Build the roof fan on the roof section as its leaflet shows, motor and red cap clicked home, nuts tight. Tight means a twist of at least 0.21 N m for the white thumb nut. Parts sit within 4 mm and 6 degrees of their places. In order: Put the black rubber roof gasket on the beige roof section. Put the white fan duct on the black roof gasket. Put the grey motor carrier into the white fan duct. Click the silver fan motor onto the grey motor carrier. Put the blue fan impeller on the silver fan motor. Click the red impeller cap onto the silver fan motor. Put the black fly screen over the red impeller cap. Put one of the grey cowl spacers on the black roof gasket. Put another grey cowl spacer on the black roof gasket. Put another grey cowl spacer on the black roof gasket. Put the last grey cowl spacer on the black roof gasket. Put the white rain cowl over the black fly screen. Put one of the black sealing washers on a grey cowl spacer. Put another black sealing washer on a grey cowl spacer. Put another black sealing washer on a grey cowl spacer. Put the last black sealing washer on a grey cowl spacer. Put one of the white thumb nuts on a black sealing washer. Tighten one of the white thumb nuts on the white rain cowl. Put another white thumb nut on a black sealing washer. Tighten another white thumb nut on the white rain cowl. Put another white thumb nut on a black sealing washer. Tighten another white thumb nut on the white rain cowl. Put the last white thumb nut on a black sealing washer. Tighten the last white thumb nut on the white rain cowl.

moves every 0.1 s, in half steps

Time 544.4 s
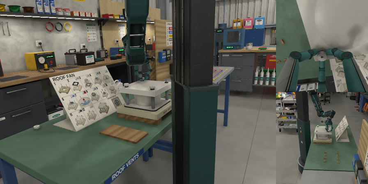C515 R501560556499600500407499463030t500477652i519511652m479512653e494521487

R500500500500406500500i505503500
R500500498502406500500i504502500
R500500498502406500500
R500500500502412500500t500502500i498499500m503498499
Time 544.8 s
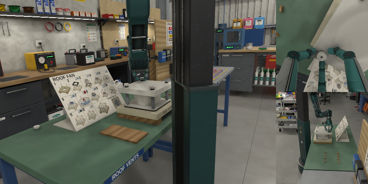C515 R501560556500600499447499415037t500473652i523513652m476514653e497525479

R502500500502442500500t500508500i492496500m505497499
R502500500500482500500t500509501m505497500
R500500500500532500500t500504500i496498500m504498500
R498500498500574500500m501499500
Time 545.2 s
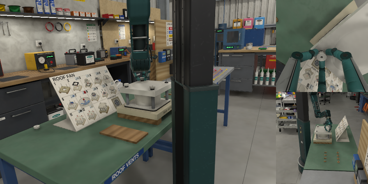C515 R501560556500600500469500405027t500479653i518510653m479512653e499526478

R498500498500592500500t500510495i487493493m515492493
R500500500500594500500t500521489i475486484m525486484
R500500500498594500500t500528484i468482476m532481477
R500498500498594500500m531482477
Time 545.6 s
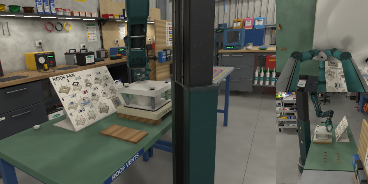C515 R501560556499600500415499448023t500481652i516509651m482511651e495522484

R500498500500594500500m531482477
R500498500500588498500t500520489i476486484m525486484
R502498502500558498500t500507497i491495496m509495496
R502498502500520500500t500499500i501500500m499500500
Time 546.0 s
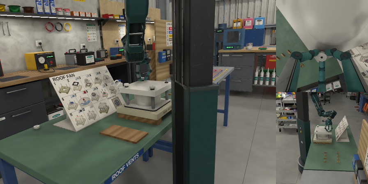C515 R501561556500600500400500506023t500481652i516509652m482511651e493517493

R502498500500468502500t500498500m499501500
R502498500500426502500t500498500i501501500m499501500
R502500500500408500500t500498500m498501500
R500500500500404500500t500497500i502501499m497502500
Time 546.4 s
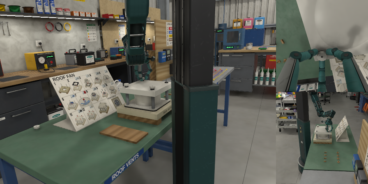C515 R501560556499600499407499463029t500478652i519511652m479512652e494521487

R500500498502406500500i502501499m497502500
R500500498502406500500m499501500
R500500500500406500500t500498500i503502500
R500500500500412500500t500502500i500500501m501499500
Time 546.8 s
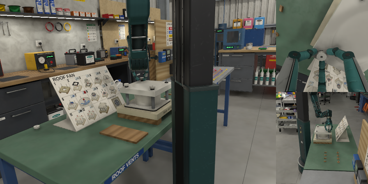C515 R501560556500600499447499415033t500475652i521512651m477513652e497525479

R502500500502442500500t500504500i498499501m506496500
R502500500502482500500m508495501
R500500498500532500500t500504500i496498500m503498500
R500502498500574500500t500499500i496498500m499501499
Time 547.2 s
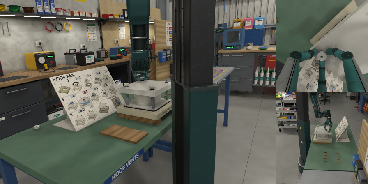C515 R501560556500600500469500405028t500478652i519511652m480511653e498526478

R500502500500592500500t500499500i496498500m498501499
R500500500500594500500t500506498i494496497m510494496
R500498502500594500500t500517492i481489488m524486488
R500500502500594500500t500526486i470483478m535480477
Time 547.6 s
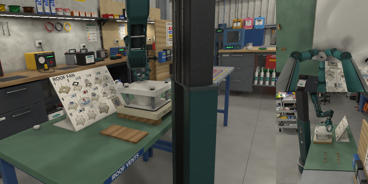C515 R501560556499600500415499448024t500480652i516509652m481511652e495522484

R500498502498594500500t500527485i468482476m536479474
R502498502498588500500t500520490i475486484m528484483
R502498502498560498500t500507497i491495496m510494496
R502496500500520498500t500499500i501500500m499501500
